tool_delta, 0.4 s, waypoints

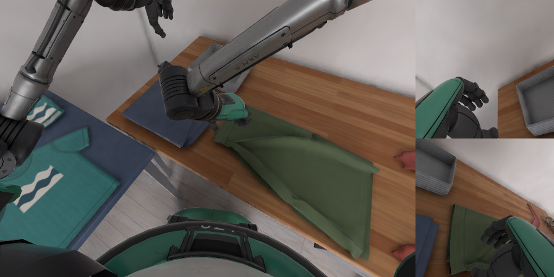R 45 351 256, 7 100 5, 83 -9 56, 47, tips 15 16 124, 21 77 125, 4 78 126, -12 78 122, -27 81 109. L -127 213 514, 11 91 39, -27 41 -87, 45, tips 15 -17 124, 21 -77 125, 4 -77 125, -12 -77 122, -28 -79 110. Base. Head 6 52. Camera 1261, -1 86 50, 100 1 0

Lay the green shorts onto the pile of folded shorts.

R500498509500500500505t500498500i500503500m500504500r500503500l500502500 L554509521493512534502t500501500i500499500m500499500r500499499l500498500
